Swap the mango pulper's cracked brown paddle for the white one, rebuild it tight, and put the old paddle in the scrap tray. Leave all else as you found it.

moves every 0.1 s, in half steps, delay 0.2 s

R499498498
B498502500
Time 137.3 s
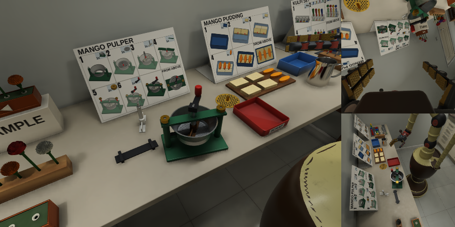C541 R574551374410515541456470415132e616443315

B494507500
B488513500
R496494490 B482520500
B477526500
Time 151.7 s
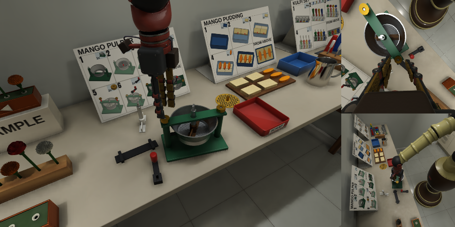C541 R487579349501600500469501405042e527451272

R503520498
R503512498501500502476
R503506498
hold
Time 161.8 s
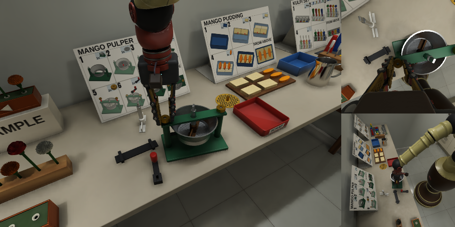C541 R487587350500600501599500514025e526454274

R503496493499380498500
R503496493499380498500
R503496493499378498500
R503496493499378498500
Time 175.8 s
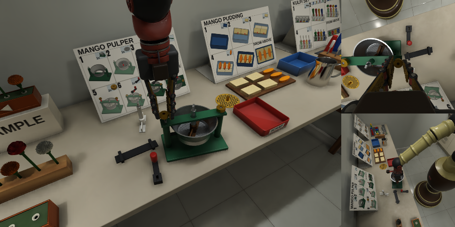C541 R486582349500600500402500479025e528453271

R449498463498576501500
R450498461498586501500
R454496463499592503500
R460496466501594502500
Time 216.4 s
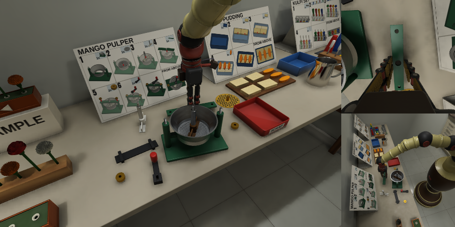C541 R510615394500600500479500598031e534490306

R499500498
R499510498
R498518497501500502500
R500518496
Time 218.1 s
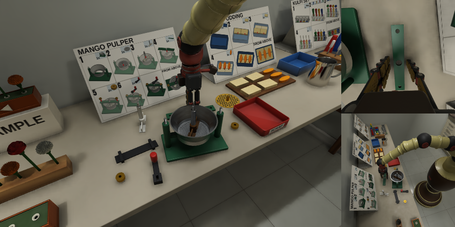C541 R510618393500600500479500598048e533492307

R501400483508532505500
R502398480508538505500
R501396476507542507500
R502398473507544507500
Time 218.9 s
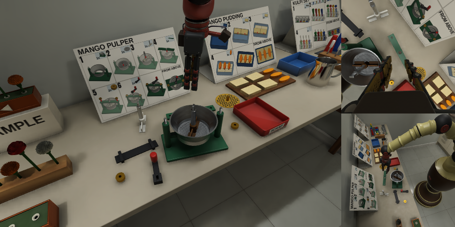C541 R510579385494599514529489595038e539461285

R502488400511568521500
R503500399508562524500
R502510405506556522500
R504512415505548520500
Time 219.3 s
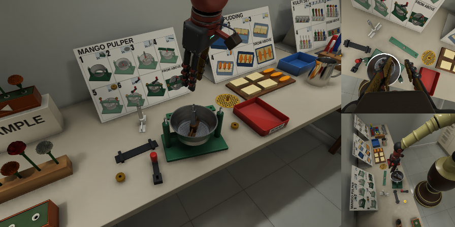C541 R510570367490596527573488568038e543447264

R503510432503534517500
R502506454502522511500
R502500477
R503498493498502501500
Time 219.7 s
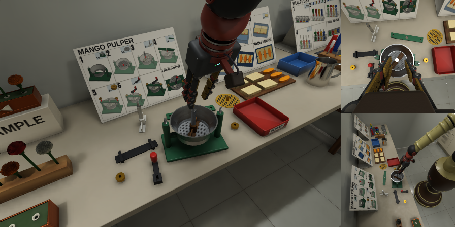C541 R511573349487592536593498537038e546441248

R502498499498500501500
hold
R503500498
R504518507
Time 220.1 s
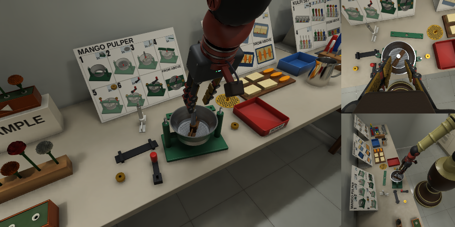C541 R510573346487592537594500533038e546441246

R501540516
R496556524
R494560528
R495560522
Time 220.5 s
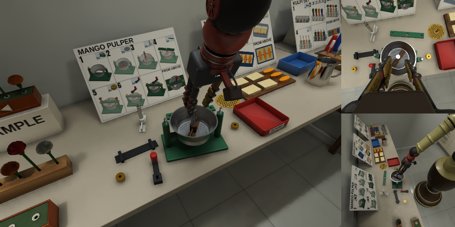C541 R510578348487592536594500533038e545443250

R497550518
R498534513
R500520507503500501470
R499508503
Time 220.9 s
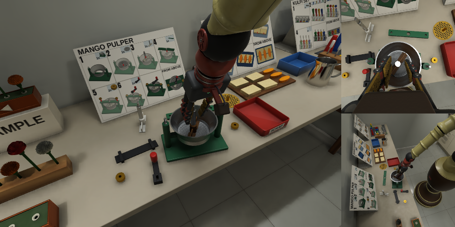C541 R509591354487592536594500533038e541450261

R500502500500500500500
R503498501
hold
hold
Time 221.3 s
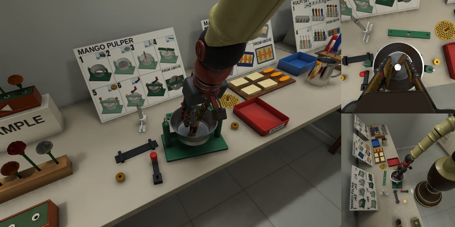C541 R508595355487592537594500533035e540452264

hold
hold
hold
R502472499
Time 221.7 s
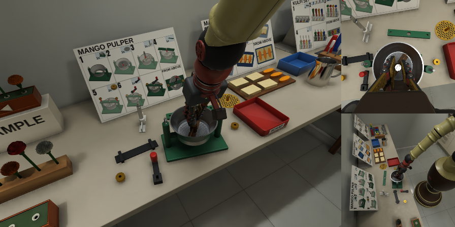C541 R508595355487592537594500533015e540452264

R502448499
R502424496
R506418499
R524418509500504500500
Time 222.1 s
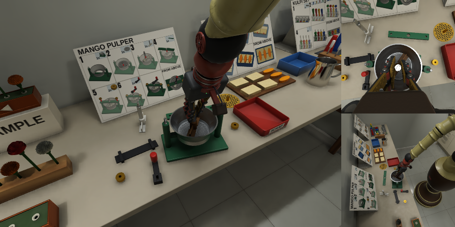C541 R508590355487592537594500533015e541449261

R548430517500508500500
R574446529498514501500
R595464535500516500500
R603480537500518500500
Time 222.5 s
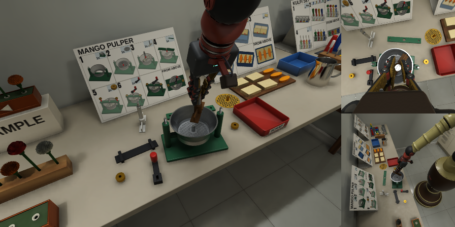C541 R513574357488592537595500530015e545443253

R606490538502518499500
R605502536501518497500
R602516536501518497500
R598532536502520499500
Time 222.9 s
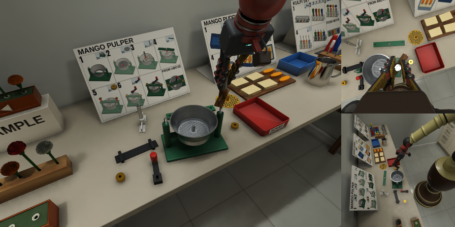C541 R534569365492592538598501518015e552443255

R593546532502520499500
R589558530502518499500
R582566527502516499500
R573566523502516499500
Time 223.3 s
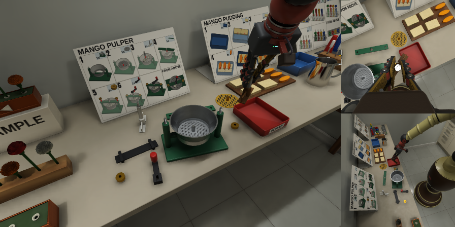C541 R555576373497592539600501505015e557447264

R562564520501514497500
R546550514501510497500
R531534509502508499500
R514514503
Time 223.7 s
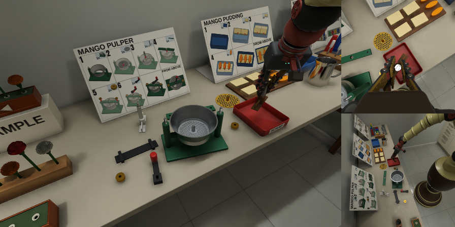C541 R571590379502592538600501493015e563455275

hold
hold
hold
hold
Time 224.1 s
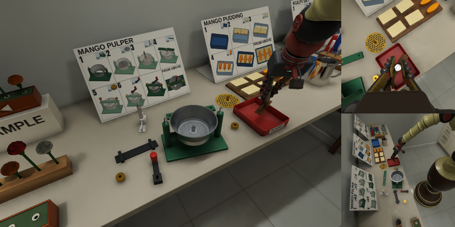C541 R575595381504592539599500490015e565459278

hold
R498496497
hold
hold
hold
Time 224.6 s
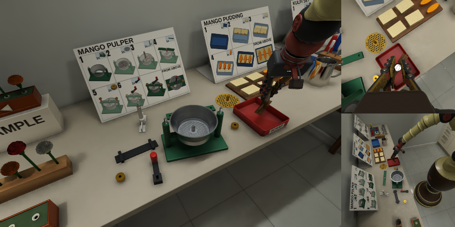C541 R575595381504592539599500490015e565459278

R493516497
R491538496
R492550495
R496544498500500500500
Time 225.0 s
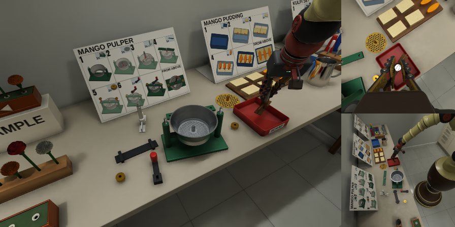C541 R575597381504592539599500490015e565459279

R500532496
R500518496500500500523
R498506497
R498502497
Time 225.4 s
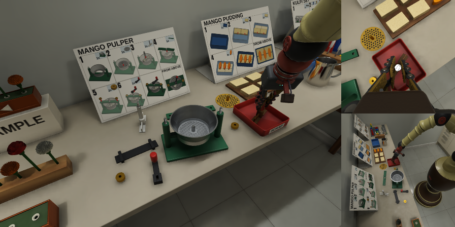C541 R574607381504592538599500490015e565465284

hold
hold
hold
hold
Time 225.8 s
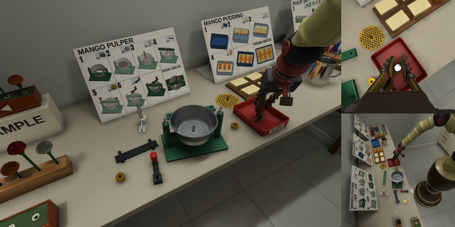C541 R574609381504592539599500490021e565466285

hold
hold
R497474488
R498452478
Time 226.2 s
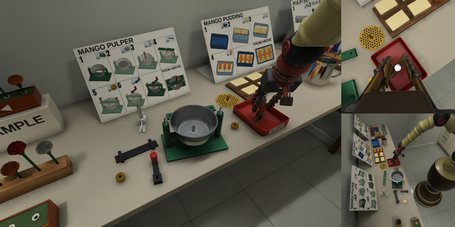C541 R574609381504592538599500490038e565466285

R497432472
R494424468
R486424469
R473432472500498500500
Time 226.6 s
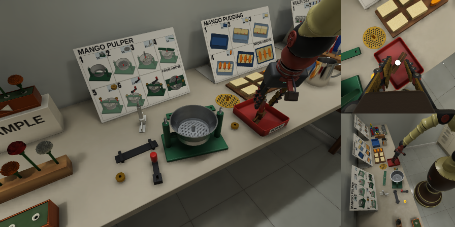C541 R573601377504592539599500490038e564460279

R440452483500496500500
R409470493500494500500
R392482496499492498500
R390480497500492500500
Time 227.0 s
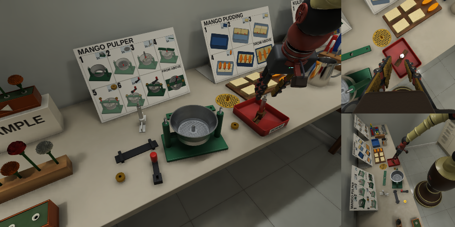C541 R567587372503592540600500491038e561451268

R391480495501492502500
R393482494501492502500
R394488495501492502500
R393490498501492502500
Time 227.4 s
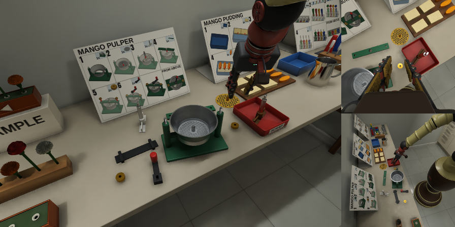C541 R543583372502592540600499497038e552450266

R391494499501490502500
R392496496501490502500
R394498495501492502500
R394500495503492501500
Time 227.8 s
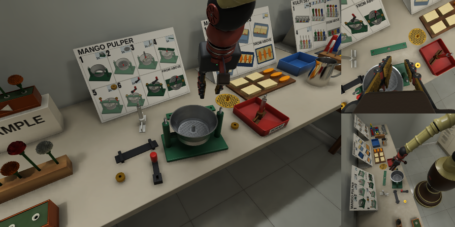C541 R520582371500591541600499503038e543451265

R394502495504492502500
R394504495502492503500
R395504497502490503500
R397506498501490502500
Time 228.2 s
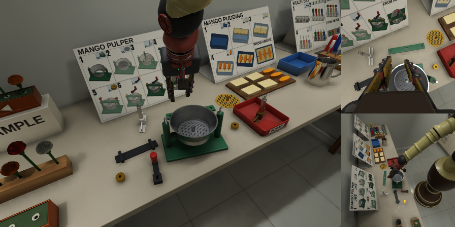C541 R496582370497591542600499508038e533454267

R402504497501492502500
R412504498502492503500
R432502497
R457500499501496502500
